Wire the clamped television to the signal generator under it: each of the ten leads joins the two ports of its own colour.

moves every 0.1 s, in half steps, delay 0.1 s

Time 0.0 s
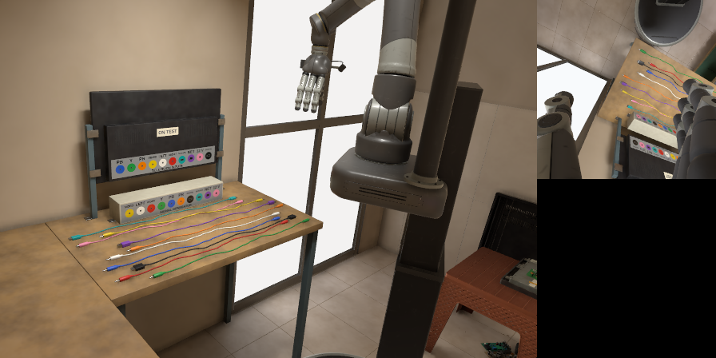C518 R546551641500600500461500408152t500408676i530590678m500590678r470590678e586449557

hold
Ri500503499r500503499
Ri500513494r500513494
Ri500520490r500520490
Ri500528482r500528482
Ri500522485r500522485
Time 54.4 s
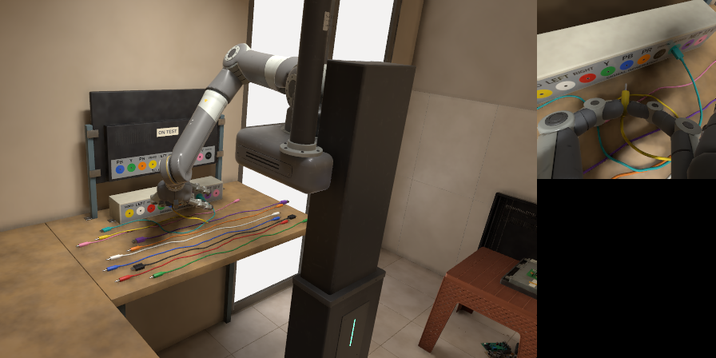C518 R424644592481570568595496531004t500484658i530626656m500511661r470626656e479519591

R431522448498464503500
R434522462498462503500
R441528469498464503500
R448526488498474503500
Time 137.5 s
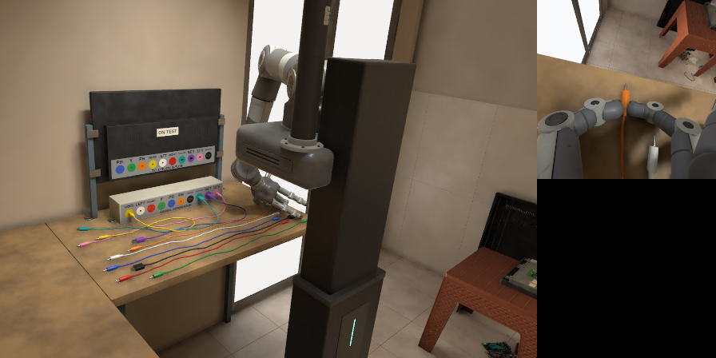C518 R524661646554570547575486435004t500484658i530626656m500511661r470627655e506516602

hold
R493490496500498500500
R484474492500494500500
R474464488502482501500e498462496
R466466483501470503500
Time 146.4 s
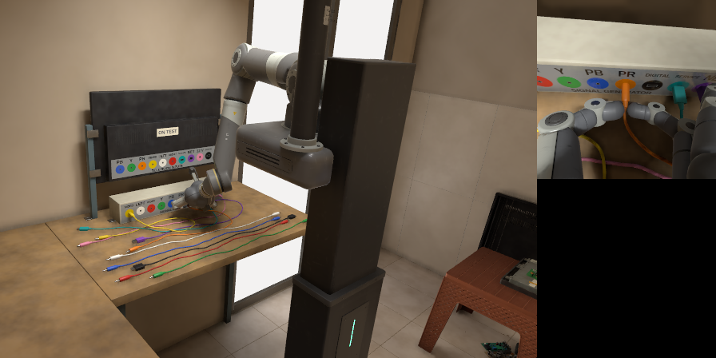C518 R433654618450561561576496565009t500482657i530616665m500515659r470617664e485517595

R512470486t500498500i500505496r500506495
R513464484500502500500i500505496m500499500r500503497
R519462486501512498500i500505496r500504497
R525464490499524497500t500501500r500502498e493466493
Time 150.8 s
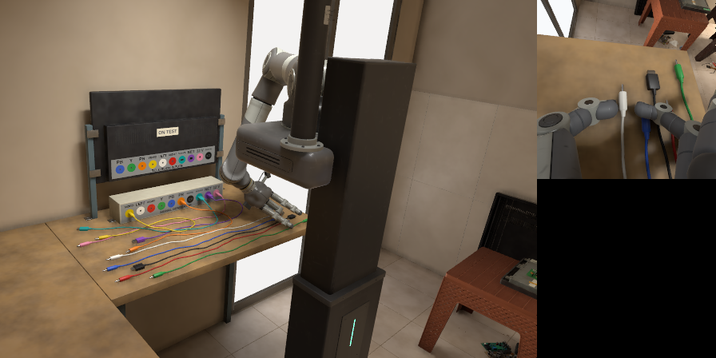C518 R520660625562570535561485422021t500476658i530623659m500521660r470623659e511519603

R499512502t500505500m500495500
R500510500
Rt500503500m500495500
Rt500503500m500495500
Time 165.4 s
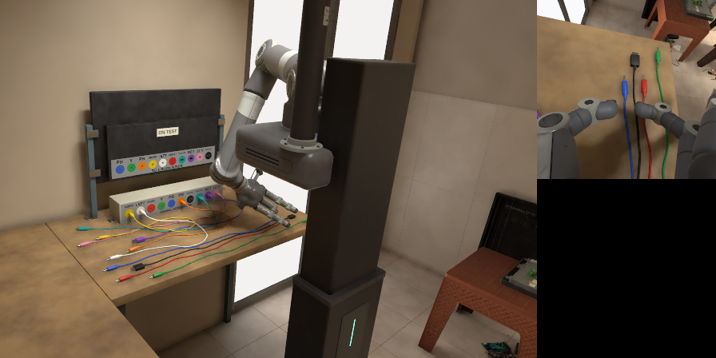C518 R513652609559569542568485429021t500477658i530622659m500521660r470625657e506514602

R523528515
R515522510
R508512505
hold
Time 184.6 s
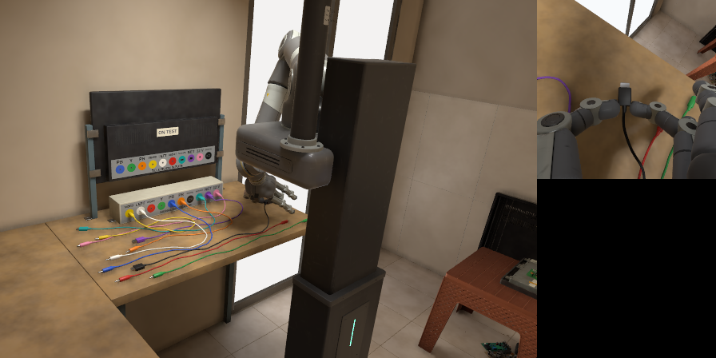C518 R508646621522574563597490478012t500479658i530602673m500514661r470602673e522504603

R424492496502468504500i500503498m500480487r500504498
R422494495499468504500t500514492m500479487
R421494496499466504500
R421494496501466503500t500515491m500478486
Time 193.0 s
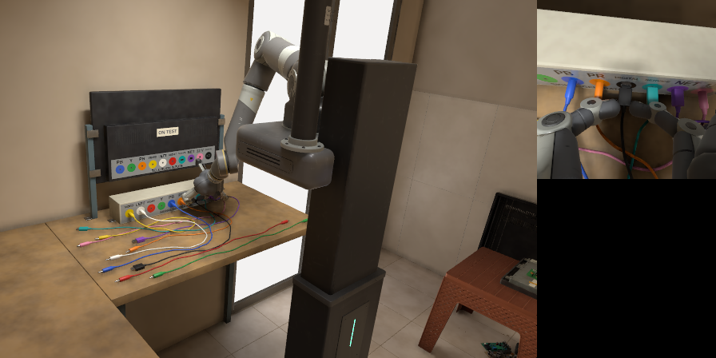C518 R441652625456575550572497569012t500479659i530626656m500514661r470625656e502507600

R488500514497500505500
R492500509504500498500
R493500507
Ri500501499
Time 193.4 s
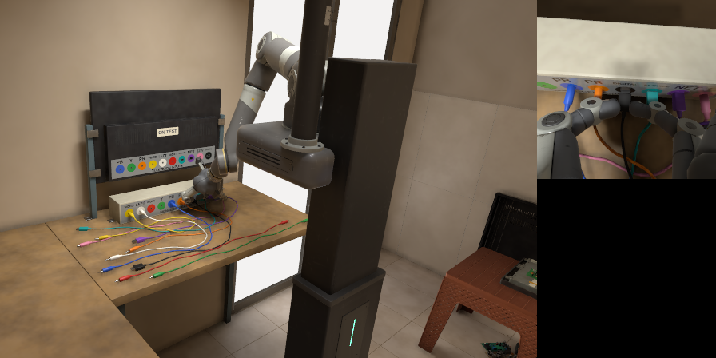C518 R440652626455575549573499568011t500479660i530626656m500514661r470626656e503507600

hold
hold
R495500504t500499498i500498502m500507499r500498501
R499500502m500508499
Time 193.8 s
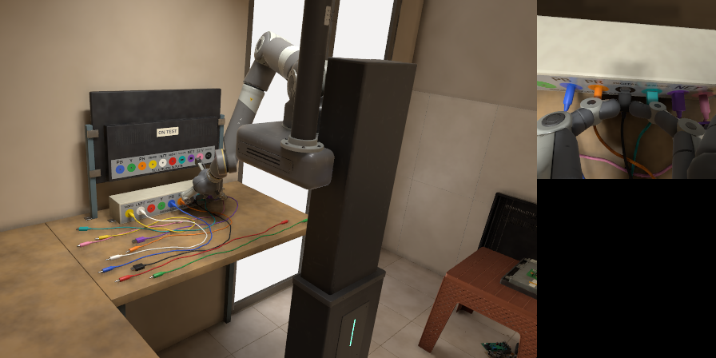C518 R440652626455575549573499568011t500479660i530627655m500514661r470626656e503507600

R500500500t500499498m500509499
R501502498502498501500m500505500r500502498
R505508492508500505500m500500501r500504496
R510514485514502512500m500498500r500504495
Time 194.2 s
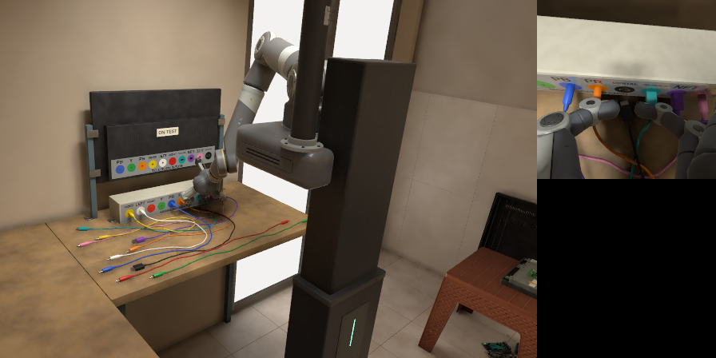C518 R440652626455574550573498568020t500478657i530625657m500522660r470623659e503507601

R514518483517504514500
R513520484517506514500t500500501m500499500r500504495
R508514488511504509500r500504494
R504508493r500505493
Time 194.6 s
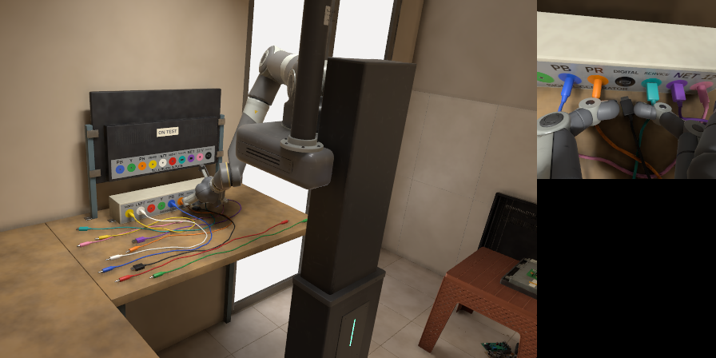C518 R442654624451563560575496566019t500478657i530625657m500520660r470623658e508519603

Rr500506492
Rr500508491
Rt500504500m500496500r500504496
Rt500505500m500495500r500501499
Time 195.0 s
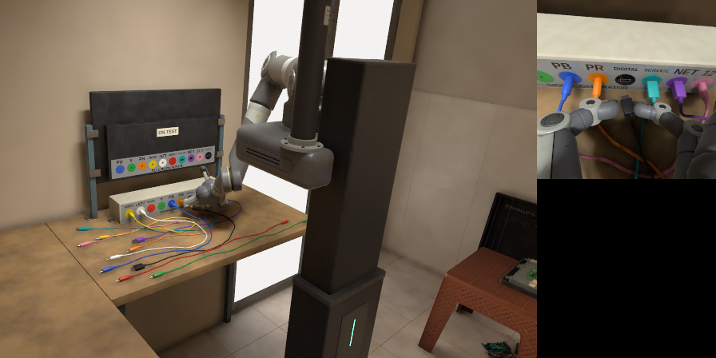C518 R442655624450562561576497565018t500479658i530625657m500520660r470625656e510521603

Rm500495500
Rt500504500m500495500r500500499
Rt500504500m500495500r500501499
Rm500495500
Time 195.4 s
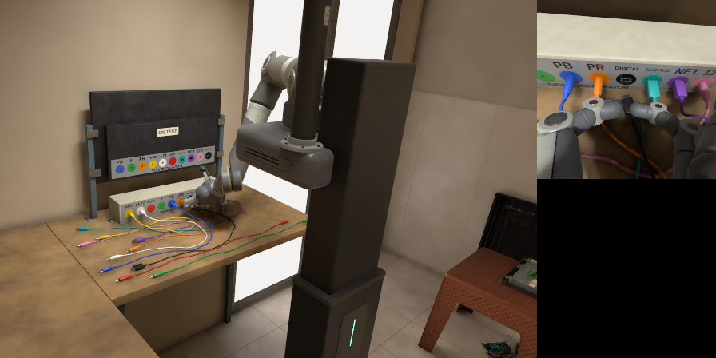C518 R442655623450562561576497565009t500482658i530625657m500514660r470622659e510522603

Rt500505500m500495500
Rt500505499m500495500
Rt500505499m500495500
Rt500505499m500494500
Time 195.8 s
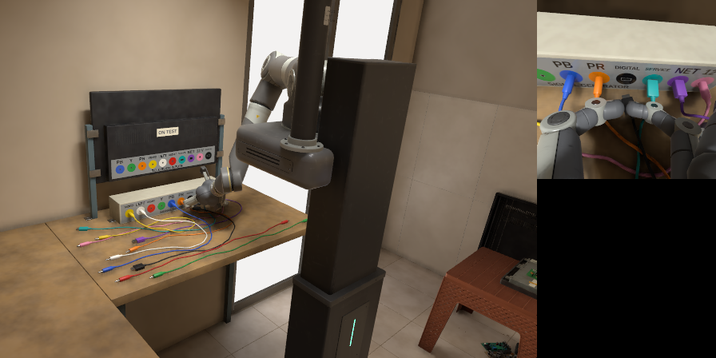C518 R442655623450562561576497565001t500485659i530625657m500509661r470622659e510522603

Rt500505499m500494499
R496502507t500505499m500495499
R490500512t500506499
R488498514
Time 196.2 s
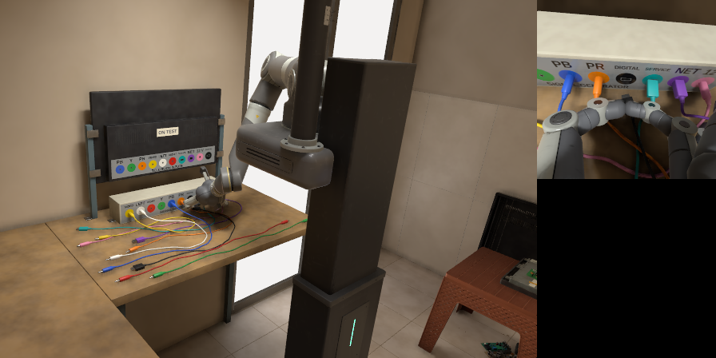C518 R442655623450562561576497565000t500487659i530625657m500507662r470622659e509522603

R488496518t500506499
R487498520t500506498
R485498519t500502498m500497498
R485498519t500507495i500497502m500488492r500501499
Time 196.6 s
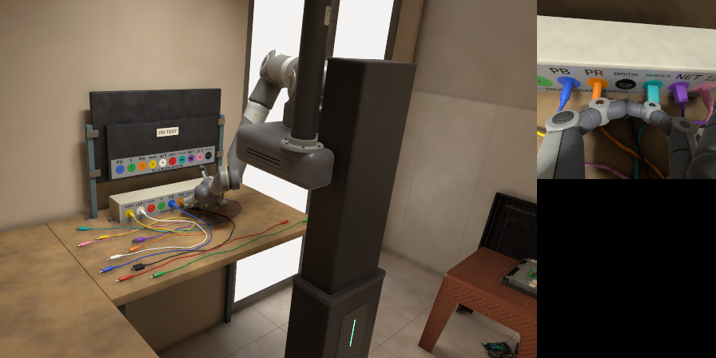C518 R441655625450562561576497565000t500489660i530625657m500508662r470622659e508521603

R485500519t500514490i500493506m500476483r500498502
R486500517t500520485i500493506m500467473r500494505
Rt500522484i500492506m500465471r500491507
Ri500492506r500490507
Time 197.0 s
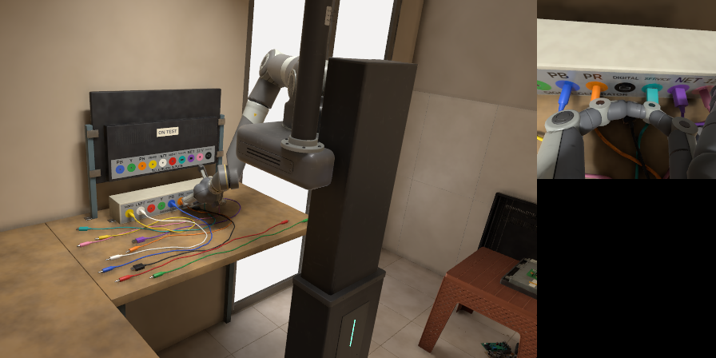C518 R440654626451562561576497565000t500490658i530618662m500506660r470619662e508521603

Ri500492506r500493505
Ri500492505r500495503
R486502515502498501500i500492505
Ri500492505r500499501
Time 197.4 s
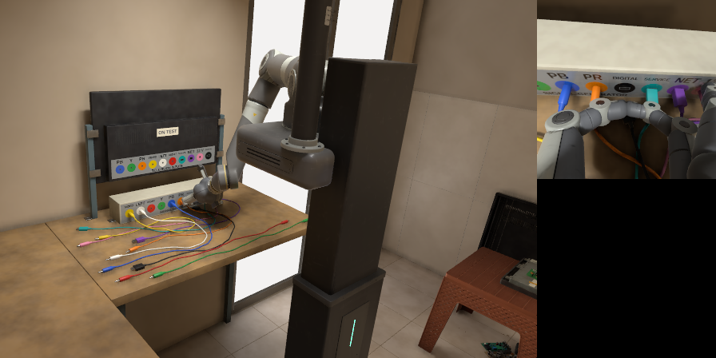C518 R440654626451562561577496564000t500490658i530608669m500506661r470608670e508521603

Ri500492505
Ri500492504
Ri500495503
Ri500495502
Ri500495503
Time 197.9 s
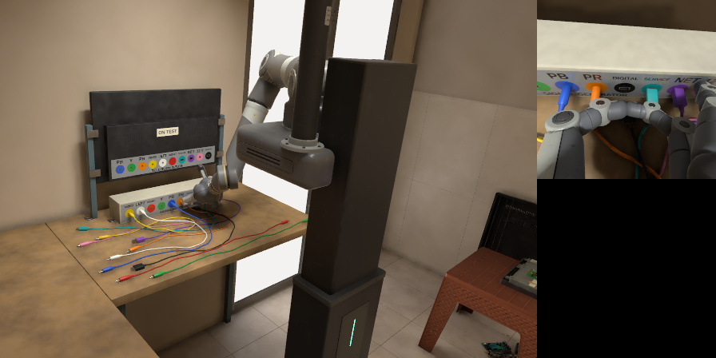C518 R440654626451562562577496564000t500490658i530602673m500507661r470608670e508521603

Rt500521484i500495502
Ri500494503
Ri500495502
Ri500494503
Ri500494503
Ri500493503
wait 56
R492502505i500495502
R498502499t500515488i500500501m500473479r500503498
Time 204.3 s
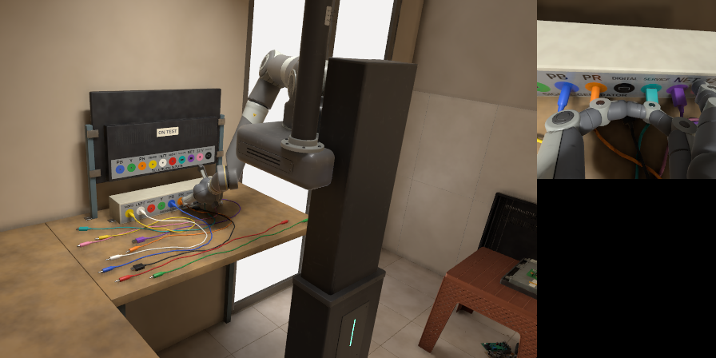C518 R440654626452562562577497564000t500490658i530600673m500507661r470608670e508521603

R499502497t500499497i500506497m500494492r500505496
R501502498t500486500i500514492m500514499r500513490
R503492495t500482502i500523484m500519500r500513490
R507480490t500480503m500521501r500514488
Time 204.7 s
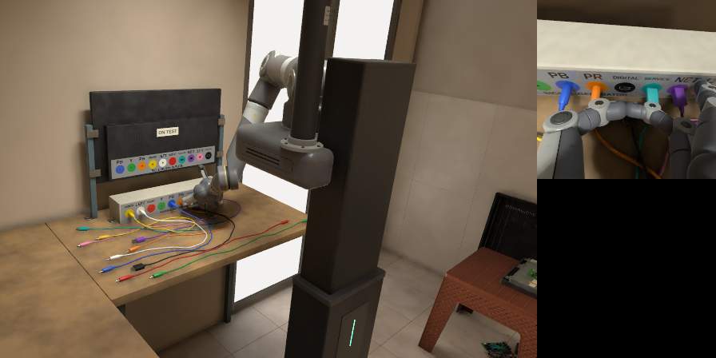C518 R440654626451561562576496564000t500488656i530605671m500508658r470611668e508521603

R508470484t500483501i500512490m500513501r500512489
R510466480t500490500m500504501r500509491
R516460479498496496500t500499499m500499500r500507493
R525458476497494491500t500503500m500498500r500503497
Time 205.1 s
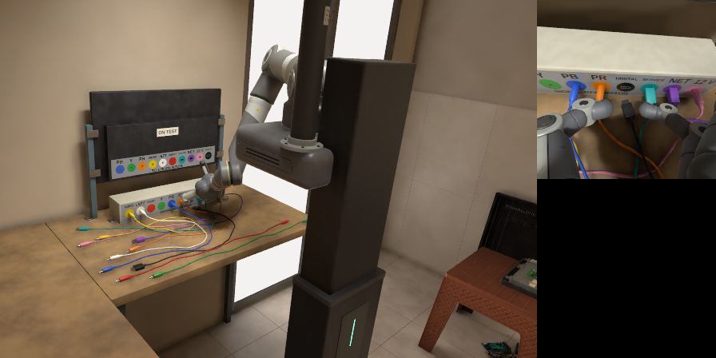C518 R442648623450562561576496565035t500469658i530624657m500527660r470623658e510516603

R538466475494490484500t500504500m500498500r500503497e493428488
R545484475491486480500r500503497
R543504478492486483500r500503497
R535518482494490487500
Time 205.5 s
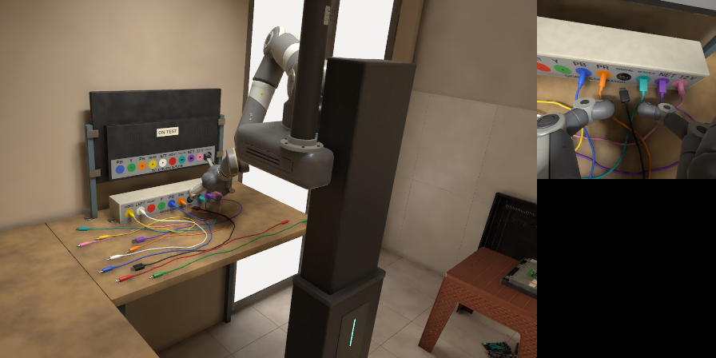C518 R450642617453569555570491571030t500472658i530625657m500525660r470623658e510501601

R521514490495494492500t500501500
hold
R502500501
hold
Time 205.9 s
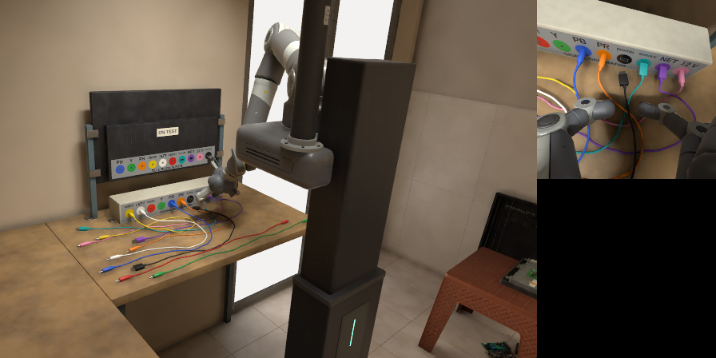C518 R455644614455574550566490575029t500472658i530625657m500525660r470623658e510499601

hold
hold
R488516511501500498500
R475534524501500496500
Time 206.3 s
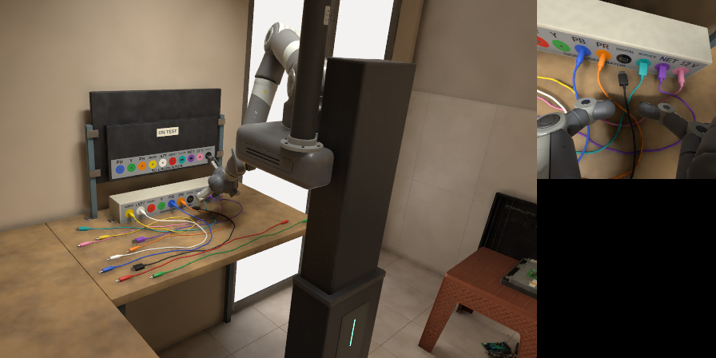C518 R455644615455574550566489575029t500473658i530625657m500525660r470623658e510499601

R469542530500500493500
R471544529
R476538525501502496500
R482532520
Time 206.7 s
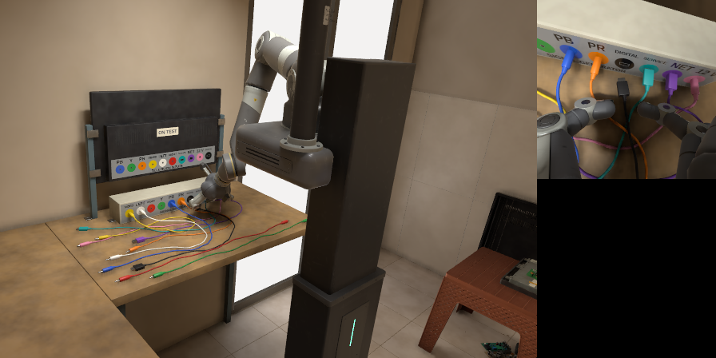C518 R448654621458575550565487575029t500473658i530625657m500525660r470623658e504506600

R484526513
R491520511
R494512506
hold
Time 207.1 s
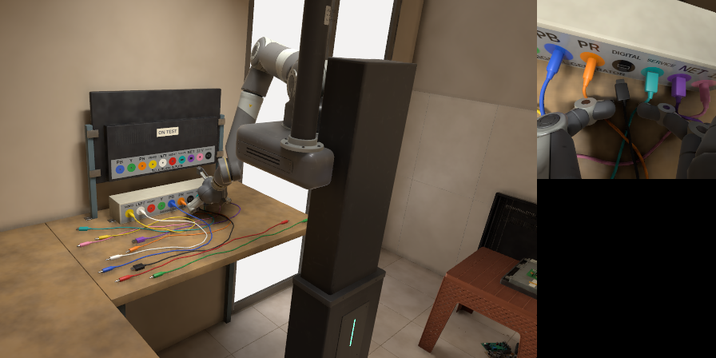C518 R446658624459576551566486574028t500473658i530625657m500524658r470623658e500511600

Rr500504496
Rm500502503r500505495
R497506501498500499500t500504500m500498502r500502497
R499500497494502494500t500505500m500497502r500501499
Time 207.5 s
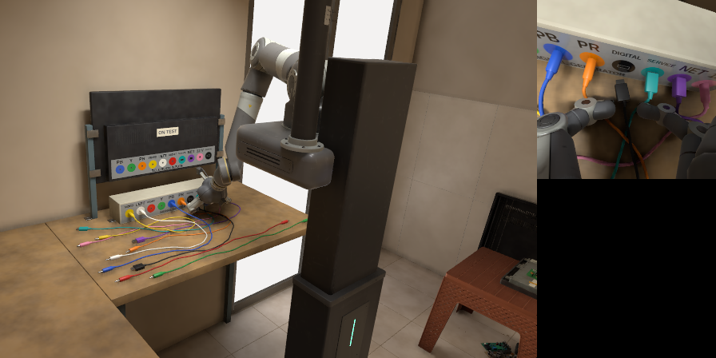C518 R446659624459576551566485574028t500473658i530625657m500524658r470624658e500512600

R502494494489504491500
R503490492488506490500t500504500m500496501
R504488491488508490500t500503500m500496500
R504486491488508490500t500503500m500495500
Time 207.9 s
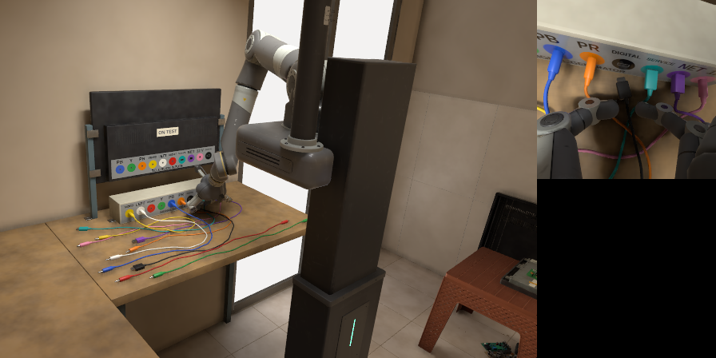C518 R447657623466581547568486572020t500478658i530625657m500521660r470622660e496506598

R504484491488508490500t500498500m500499500
R503494495491508492500t500504497i500498502m500492496r500501499
R502506501493506493500t500502500i500500501m500498500r500503497
R499510504493504493500t500505498i500498503m500492497r500501499
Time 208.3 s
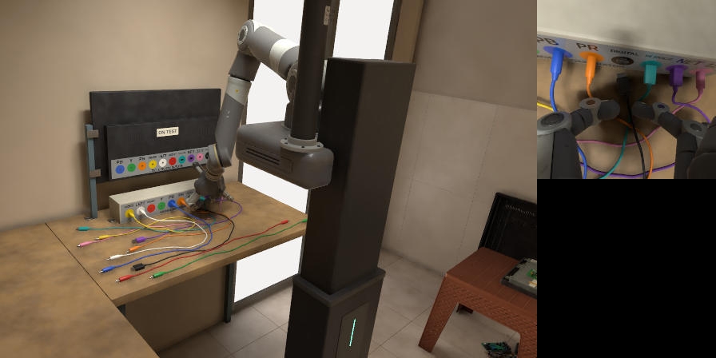C518 R448655621474587543571487569013t500479657i530624657m500516658r470622660e489499594

R497510505493504493500t500501501i500501500m500502502r500503497
R499512502493504493500t500503499i500498502m500495498r500502498
R501510503494504494500t500499501i500501499m500504502r500505496
R501506503t500499501
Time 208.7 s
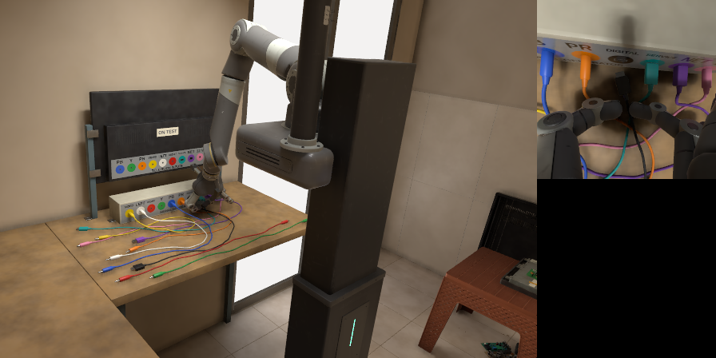C518 R447658622480590539573487568007t500482657i530624658m500513658r470620661e484499591

R501502503499500497500
Rr500501499
Rt500499501
Ri500502498m500501501
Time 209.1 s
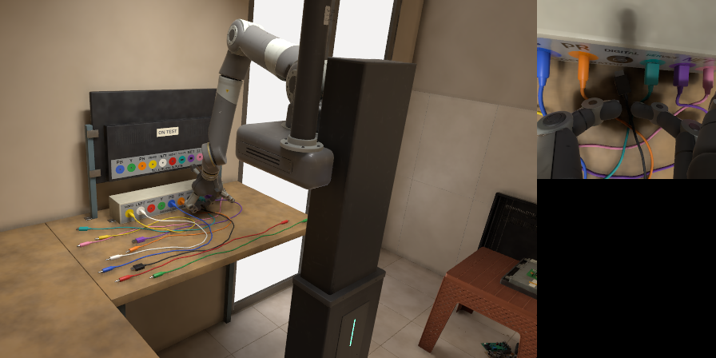C518 R447658622481591538573487567012t500481658i530623658m500516659r470625657e482499590

hold
Rm500501501
R500504500
R500508500
R502512501
